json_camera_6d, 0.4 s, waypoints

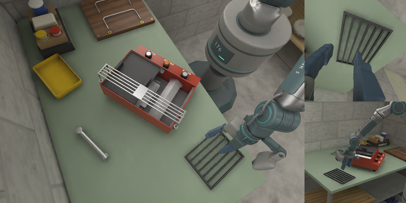R 264 178 641, -24 56 79, 64 70 -30, 58. Base. Camera 714, 7 -39 -92
{"arm": {"position": [0.264, 0.178, 0.641], "rotation": [0.728, -0.436, 0.529, 0.643, 0.703, -0.303], "gripper": 0.058}, "base": [0.000, 0.000, 0.000]}

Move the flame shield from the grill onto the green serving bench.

{"arm": {"position": [0.218, 0.037, 0.609], "rotation": [0.564, -0.364, 0.741, 0.762, 0.574, -0.299], "gripper": 0.058}, "base": [0.000, 0.000, 0.000]}
